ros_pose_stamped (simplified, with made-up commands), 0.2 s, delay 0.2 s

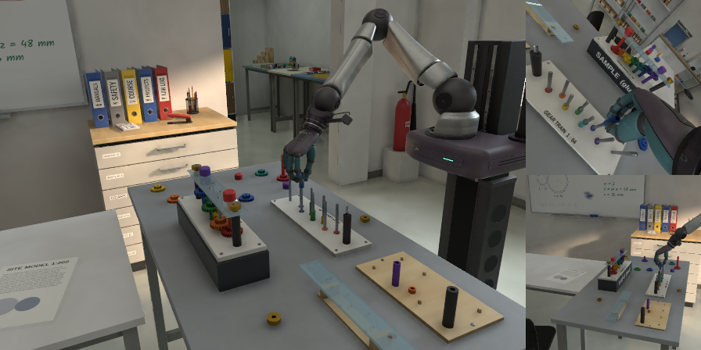R 494 -121 119, 0 0 -100, 97 25 0, 6, tips 16 37 124, 21 58 125, 4 58 125, -13 53 122, -27 55 109. Base. Camera 1056 854 532, -39 -86 -34, -91 42 -4
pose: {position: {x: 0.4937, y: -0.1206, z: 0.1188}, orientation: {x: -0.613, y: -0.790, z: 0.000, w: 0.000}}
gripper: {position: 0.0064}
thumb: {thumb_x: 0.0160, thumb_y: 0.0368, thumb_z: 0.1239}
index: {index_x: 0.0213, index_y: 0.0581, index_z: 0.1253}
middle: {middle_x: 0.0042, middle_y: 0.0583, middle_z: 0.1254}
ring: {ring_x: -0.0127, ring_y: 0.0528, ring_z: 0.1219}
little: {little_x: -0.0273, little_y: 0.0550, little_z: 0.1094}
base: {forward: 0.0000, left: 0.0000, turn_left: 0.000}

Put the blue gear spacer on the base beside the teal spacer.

pose: {position: {x: 0.4939, y: -0.1201, z: 0.1012}, orientation: {x: -0.613, y: -0.790, z: 0.000, w: 0.000}}
gripper: {position: 0.0000}
thumb: {thumb_x: 0.0160, thumb_y: 0.0434, thumb_z: 0.1213}
index: {index_x: 0.0210, index_y: 0.0545, index_z: 0.1242}
middle: {middle_x: 0.0037, middle_y: 0.0561, middle_z: 0.1244}
ring: {ring_x: -0.0127, ring_y: 0.0536, ring_z: 0.1219}
little: {little_x: -0.0272, little_y: 0.0550, little_z: 0.1094}
base: {forward: -0.0002, left: 0.0002, turn_left: 0.000}
